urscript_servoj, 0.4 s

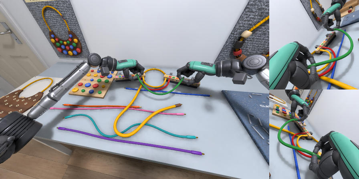R joints 63 48 -37 94 104 -57 -36, 609 -124 79, 11 46 -88, 47 76 45, 0, tips 17 38 105, 19 56 108, 6 45 62, -10 43 56, -22 41 51. L joints 63 43 -39 97 93 -53 -25, 611 76 79, 12 -46 -88, -51 73 -45, 0, tips 15 -38 105, 19 -55 107, 7 -44 63, -10 -43 56, -22 -41 51. Torso joints 125. Base. Head 10 27. Camera 217 16 380, 71 16 -69, 17 -98 -5
servoj([1.0954, 0.8317, -0.6398, 1.6319, 1.8071, -0.9883, -0.6292]) # right
rq_move(255) # right
set_thumb([0.017, 0.038, 0.105]) # right
set_index([0.019, 0.056, 0.108]) # right
set_middle([0.006, 0.045, 0.062]) # right
set_ring([-0.010, 0.043, 0.056]) # right
set_little([-0.022, 0.041, 0.051]) # right
servoj([1.1026, 0.7467, -0.6723, 1.6861, 1.6274, -0.9231, -0.4442]) # left
rq_move(255) # left
set_thumb([0.015, -0.038, 0.105]) # left
set_index([0.019, -0.055, 0.107]) # left
set_middle([0.007, -0.044, 0.063]) # left
set_ring([-0.010, -0.043, 0.056]) # left
set_little([-0.022, -0.041, 0.051]) # left
set_torso([0.125])
set_base([0.000, 0.000, 0.0000])
set_head([0.1780, 0.4744])

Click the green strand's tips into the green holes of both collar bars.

servoj([1.1251, 0.5920, -0.6237, 1.2821, 1.9550, -1.1693, -1.0861]) # right
set_thumb([0.022, 0.061, 0.089]) # right
set_index([0.024, 0.033, 0.091]) # right
set_ring([-0.010, 0.044, 0.056]) # right
set_little([-0.021, 0.041, 0.051]) # right
servoj([1.0937, 0.5780, -0.5967, 1.3254, 1.8959, -1.1190, -1.0182]) # left
set_thumb([0.021, -0.061, 0.089]) # left
set_index([0.024, -0.033, 0.091]) # left
set_middle([0.007, -0.045, 0.063]) # left
set_ring([-0.010, -0.044, 0.055]) # left
set_little([-0.021, -0.041, 0.051]) # left
set_head([0.1792, 0.4746])
